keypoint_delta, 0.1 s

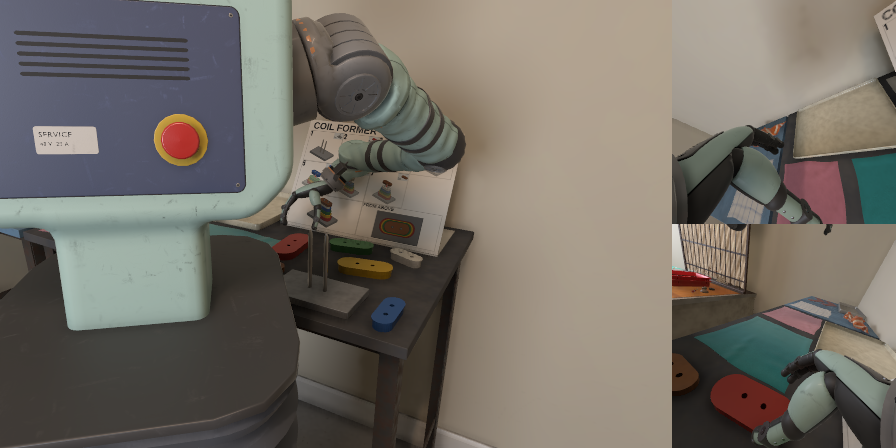R -75 349 971, -19 87 -46, -92 0 38, 67, tips 13 0 104, 18 79 105, 3 79 105. L -386 93 1000, 0 100 0, 22 0 -98, 81, tips 13 10 103, 18 -89 104, 3 -90 105. Base. Camera 407, 1 34 94, 100 -3 0

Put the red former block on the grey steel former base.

R497509496t500500500i500500499m500500500 L500500500500500500500500500
